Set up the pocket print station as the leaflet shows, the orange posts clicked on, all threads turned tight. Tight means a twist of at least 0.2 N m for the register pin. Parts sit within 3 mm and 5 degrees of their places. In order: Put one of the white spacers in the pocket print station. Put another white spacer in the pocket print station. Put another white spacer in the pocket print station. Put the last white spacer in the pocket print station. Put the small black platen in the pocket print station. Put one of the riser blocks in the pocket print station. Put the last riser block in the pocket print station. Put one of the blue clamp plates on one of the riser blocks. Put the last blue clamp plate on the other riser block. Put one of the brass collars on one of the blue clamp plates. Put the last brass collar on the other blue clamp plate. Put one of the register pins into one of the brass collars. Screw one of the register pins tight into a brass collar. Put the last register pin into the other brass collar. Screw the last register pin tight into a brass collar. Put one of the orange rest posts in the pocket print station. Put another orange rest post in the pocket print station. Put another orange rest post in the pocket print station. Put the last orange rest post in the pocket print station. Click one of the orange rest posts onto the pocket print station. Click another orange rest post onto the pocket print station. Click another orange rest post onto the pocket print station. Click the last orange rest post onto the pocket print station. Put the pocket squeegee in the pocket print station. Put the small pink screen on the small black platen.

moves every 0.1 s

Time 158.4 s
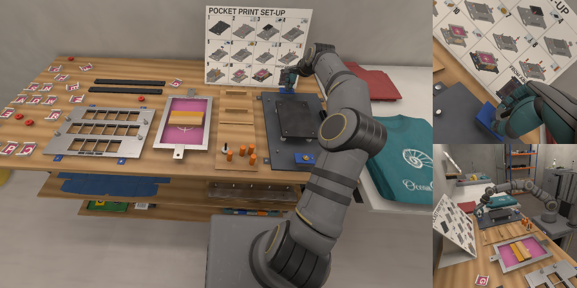C554 R576621412496600500510500600018t512522605i517553606m503553605e567572308 E503554

R500502500500517500500
R500502500500511500500
hold
hold
hold
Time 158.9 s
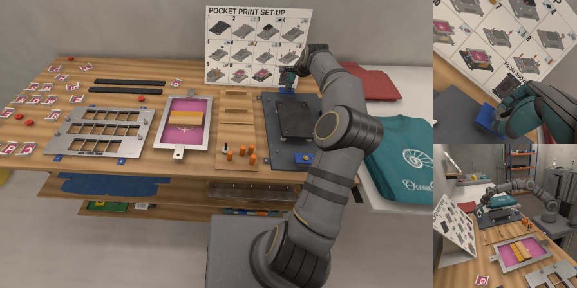C554 R576621412496600501522500598018t512522605i517553606m503553605e564570308 E503554

hold
Rt502512497i500492497m501496499
Rt501504499i500497499m500499499
Rt500499500i500501500m500501500
Rt500499500i500501500
Rt500498500i500502500m500502500
R500502500t500498500i500502500m500503500
Rt500497500i499503500m500503500
Rt500498500i499503500
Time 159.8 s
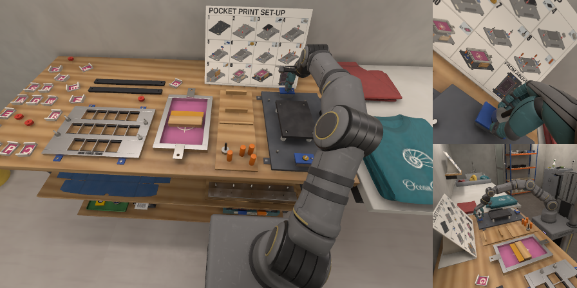C554 R576621412496600501522500598025t512518605i518556606m503557605e564570308 E503554

Rt500501500i500503500
Rt501502500i501502499
Rt501503500
R500502499500500498500i500500499
R498503500499500497500
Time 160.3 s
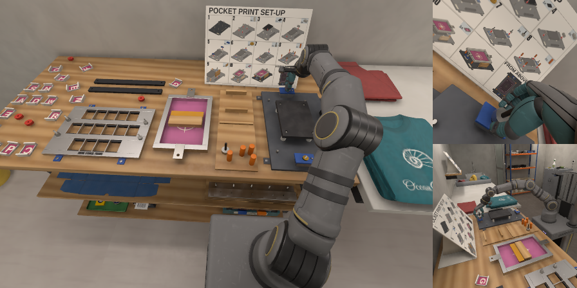C554 R576621412496600501522500598026t513520605i518559605m503558605e563570308 E503554

R490503507499500497500
R482502512
R480502504
R487501490
R512501480
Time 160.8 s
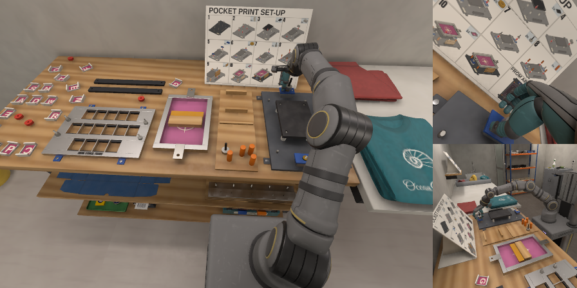C554 R570622413499600500522500598025t513520605i517558605m503558605e560570309 E503554

R537500480
R542501495
R531502509
R497502518i500495500
R467502519
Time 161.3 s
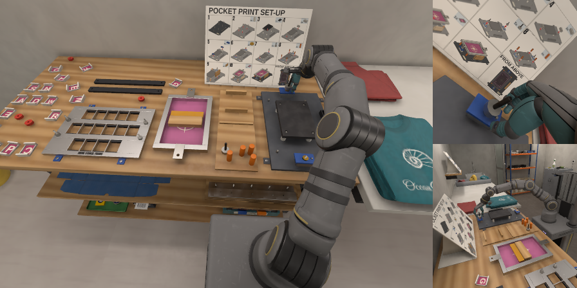C554 R580622412499600500522500598026t513520605i518559605m503558605e564571309 E503554

R459501505i500499500
R469501490
R504501481t505506499
R535501480t501502500e518490483
R541501495e520507497
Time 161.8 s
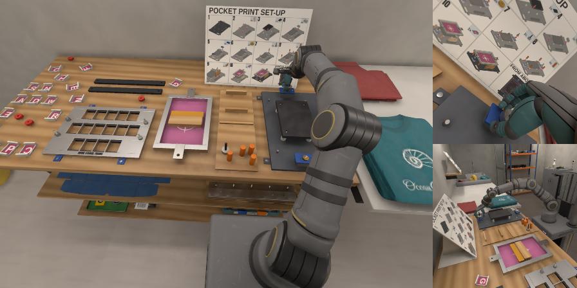C554 R574622410499600500522500598027t513521604i518558605m504563607e562568306 E503554

R531502509e514520511
R497502518e498519518
R466501519e485511516
R459501505
R469501490
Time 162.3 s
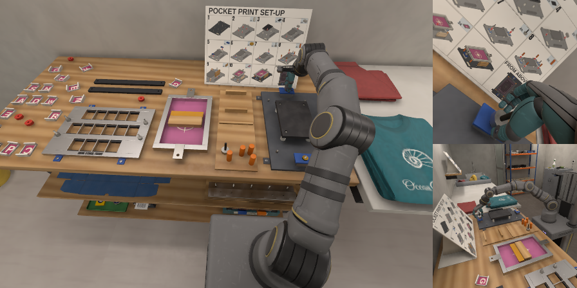C554 R574622414499600500522501598030t509515605i518558605m503558605e562572310 E503554

R504501481t505506499
R535501480
R542501495t500501500
R531502509
R497502518
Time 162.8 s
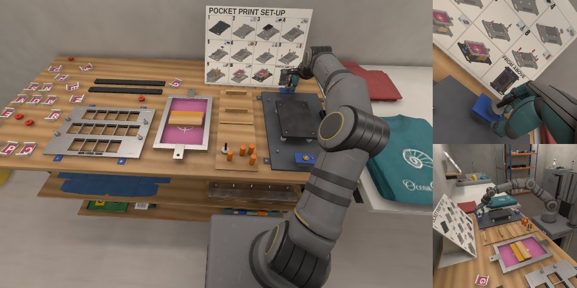C554 R579622410499600500522500598027t513521604i518561606m503559606e565570307 E503554

R466502519
R459501505
R469501490t505502500
R504501481t506506499
R534501480t502502499
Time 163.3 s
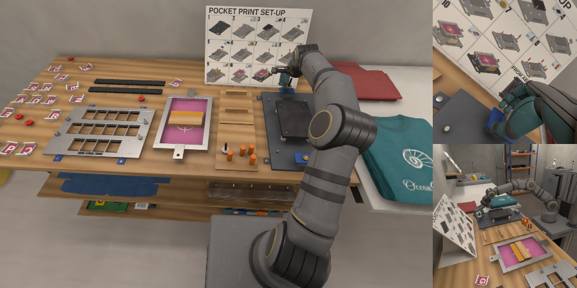C554 R571622411500600500522500598026t513520605i518558605m503558605e561569307 E503554

R541501495
R531502509
R497502518
R467501519
R459501505
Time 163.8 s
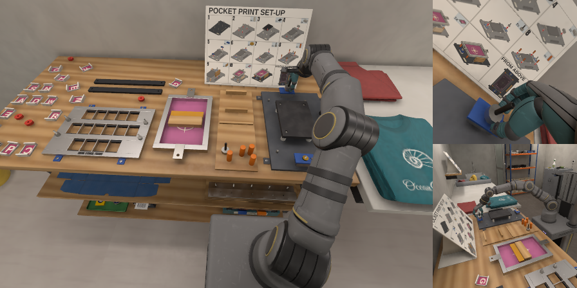C554 R578622413499600499522501597028t509518604i518558605m503558605e563572310 E503554

R469501490
R504501481t505506500
R535501480t501502500
R541501495
R531502509
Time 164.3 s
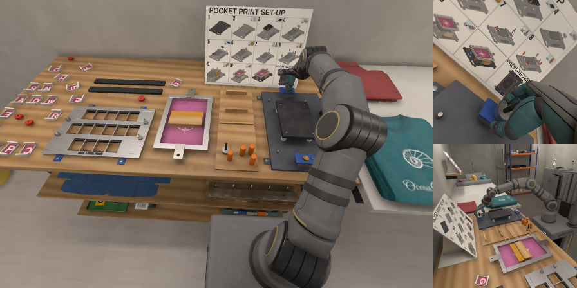C554 R578622409499600500522500598028t513521604i518562606m503560606e563568306 E503554

R497502518
R467501519
R459501505
R469501490e491481487
R503501481t505507500e505481481
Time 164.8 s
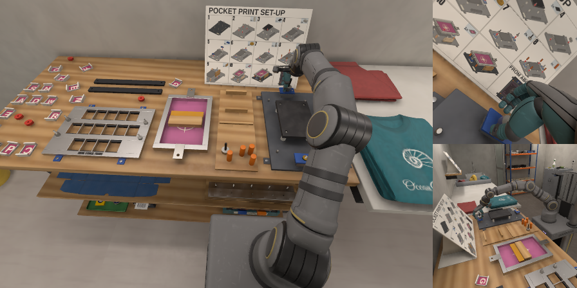C554 R571622413499600500522500598027t512519604i518558605m503558605e560570309 E503554

R534501480t502502500e518490483
R541501495t500501500
R531502509
R497502518
R466501519
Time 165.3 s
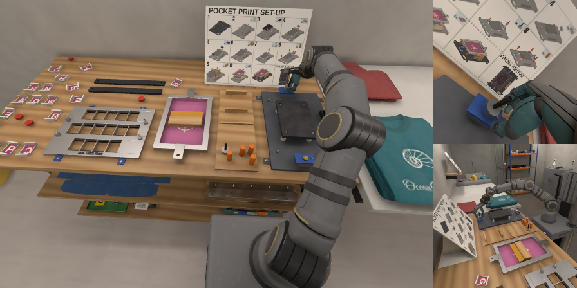C554 R581622411499600500522500598025t513521604i518559605m503558605e565572309 E503554

R459501505
R469501490t505502500
R504501481t506506500
R534501480t502502500
R541501495t500501500
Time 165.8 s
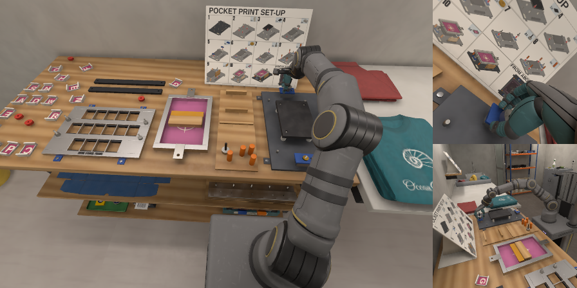C554 R572622411499600500522500598026t513520605i518558605m503561606e562568306 E503554

R531502509
R498502518
R467502519
R459501504
R469501490
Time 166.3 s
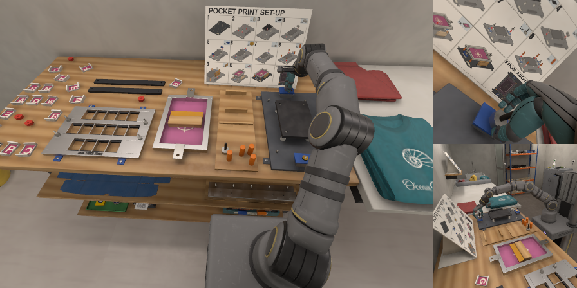C554 R574622414499600500522501598030t508515605i518558605m503558605e561572310 E503554

R503501481t506506500
R535501480t502502500
R541501495
R535502508
R520502513
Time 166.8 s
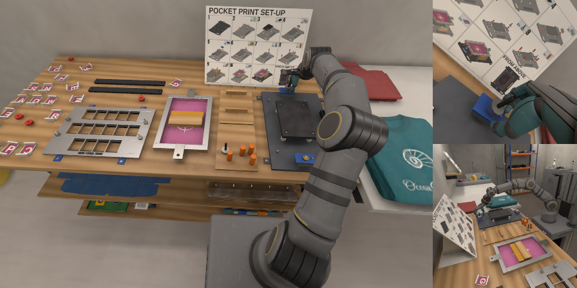C554 R580622410499600500522500598026t513521605i518560605m503559606e564570307 E503554

Rt499500500
hold
hold
R500501501
hold
hold
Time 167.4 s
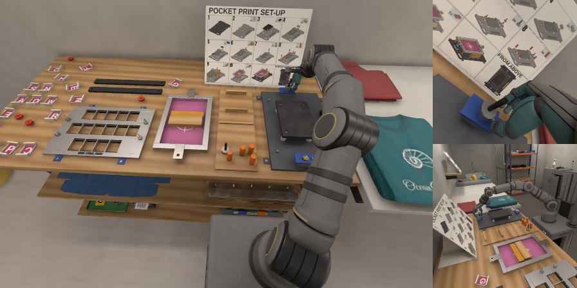C554 R582622413499600500522500598025t512521605i518558605m503558605e565573310 E503554

R487499498500500499500
R474498497
R465498503
R465499509
R471500503t503501500
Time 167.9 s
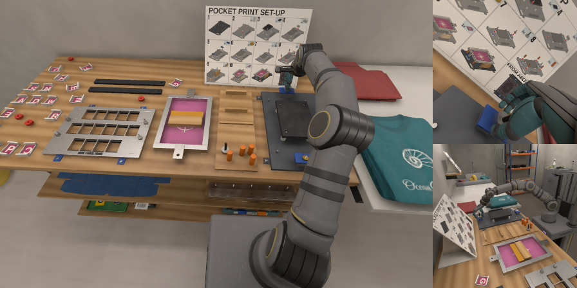C554 R573622414500600500522500598028t511518605i518558605m503558605e561571310 E503554

R483500491t504504499
R512501480
R536501481t501501500e519491483
R542501496
R531502510500501500500
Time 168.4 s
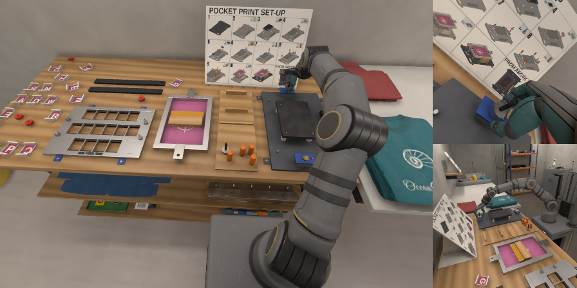C554 R577622410500600500522500598028t513521604i518562606m503560606e563568306 E503554

R498502518m500497499
R467502518m500499500
R460501504
R469501490
R504501481t505507499
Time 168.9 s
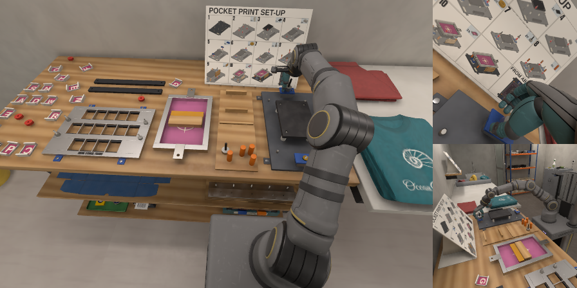C554 R571622412500600500523500597026t513520605i518558605m503558606e560570309 E503554

R534501481t501502500
R541501495
R531502509m500495498
R497502518
R467502519
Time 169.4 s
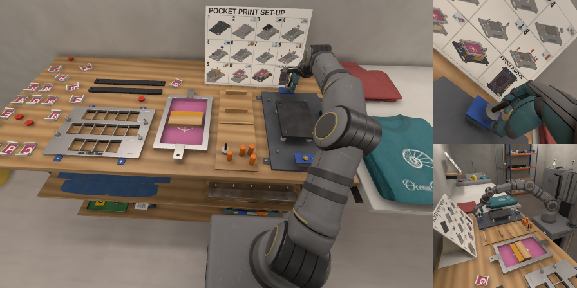C554 R579622413500600500523500597025t512520605i518558605m503558605e564571308 E503554

R459501505
R469500490
R503501481t505507499
R534500480t501502499
R541501495
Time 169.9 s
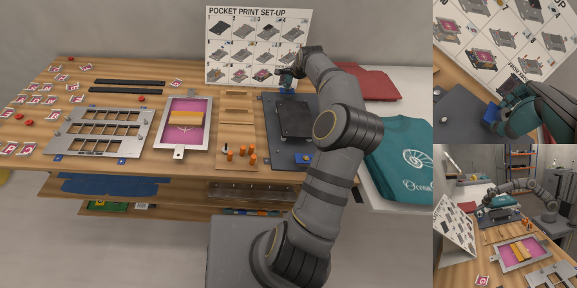C555 R575621407500600501523499597027t513521604i518560606m504562606e561566303 E503554

R531502509
R497502518
R466502519
R459501505
R469501490
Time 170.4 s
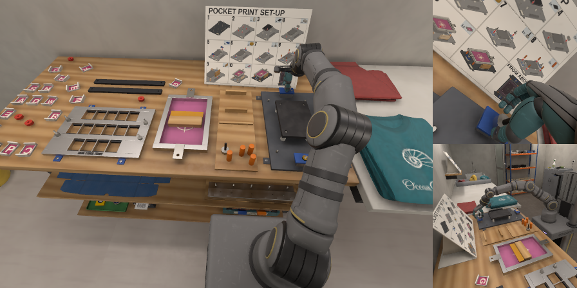C554 R572622414500600500522500597028t510517604i518558605m504558605e561572310 E503554

R503501481t507507500
R535501480t502502500e518491483
R541501495
R531502509m499495499
R499501518
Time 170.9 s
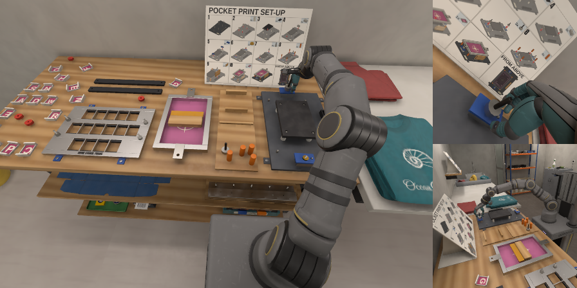C554 R580622411500600500523500597025t513521604i518559605m503558605e564569307 E503554

R467501519
R459501505
R468501490
R502501481t508507500
R535501480t502503500
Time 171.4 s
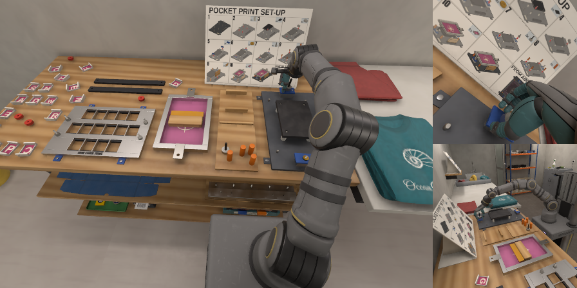C554 R572622411500600501522499597026t513520604i518558605m504560605e560568307 E503554

R542501495
R533502509
R498502518
R466502519
R459501505
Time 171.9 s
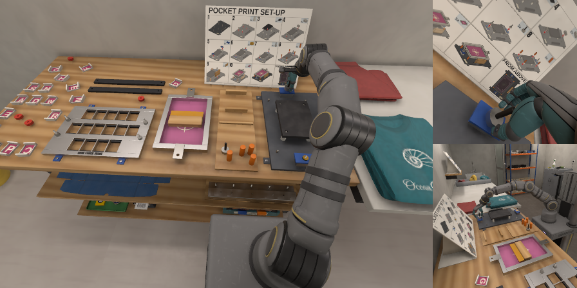C554 R576622414501600500523500597030t505516604i518558605m503558605e562572310 E503554

R469500490
R501500481t509507500
R534501480t503503500
R541501495t500501500
R533502509t499500500
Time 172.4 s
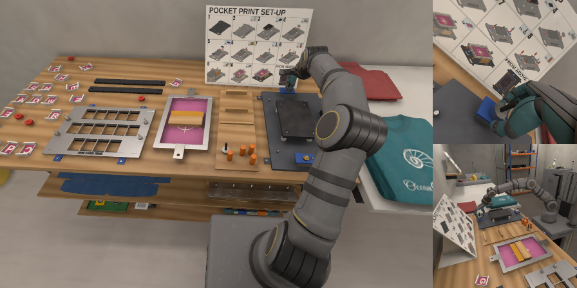C554 R579622410500600500523500597026t513521605i518561606m503559605e563568306 E503554

R499502518
R467502519
R459501504
R468501490t505503500
R501501481t510507500
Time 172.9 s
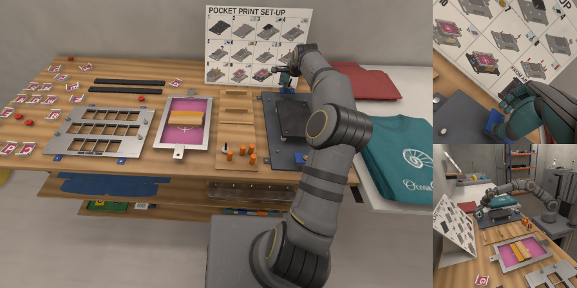C554 R571622412500600500522500597026t512519605i518558605m503558605e560570309 E503554

R534501481t503503499e518490484
R541501495t500501500
R534502509
R499502518
R467501519
